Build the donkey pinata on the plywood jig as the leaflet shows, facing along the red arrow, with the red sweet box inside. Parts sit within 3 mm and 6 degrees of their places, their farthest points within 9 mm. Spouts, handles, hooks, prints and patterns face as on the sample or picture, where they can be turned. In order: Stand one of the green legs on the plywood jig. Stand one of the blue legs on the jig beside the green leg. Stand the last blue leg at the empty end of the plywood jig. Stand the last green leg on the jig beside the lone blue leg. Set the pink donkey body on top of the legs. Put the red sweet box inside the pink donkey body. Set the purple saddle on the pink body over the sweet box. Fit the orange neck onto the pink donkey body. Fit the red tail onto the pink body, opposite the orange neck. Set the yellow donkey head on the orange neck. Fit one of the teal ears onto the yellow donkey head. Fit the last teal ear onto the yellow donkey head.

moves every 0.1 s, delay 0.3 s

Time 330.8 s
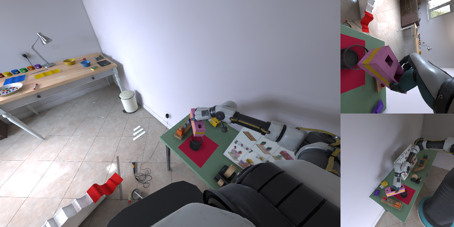C546 R544644371497586550400501494035t515513624i515582626m506545563r490542556l478541551e609579285 E475546

R490494489499481500500
R490494490500480500500
R490494489500480500500t503523496m500500499r500501499l500501499
R490494489500481500500
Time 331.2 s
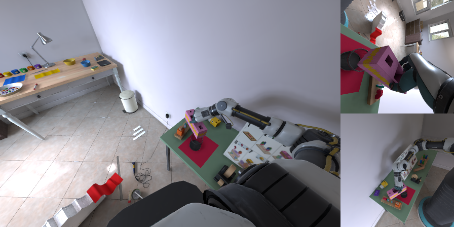C546 R540642367483586547406500466035t515513624i515582626m506545563r490542556l478541551e608581287 E475546

R490494489500481500500
R490494488500481500500
R490494488500481499500
R489494488499481499500
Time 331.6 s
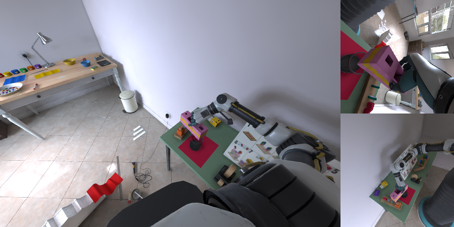C546 R536640362470586541420500440035t516513625i515582626m506545563r490543556l478542551e603589289 E475546

R488494487499481500500
R488494487500481500500
R489494487500482499500t500523496
R491494489500486499500
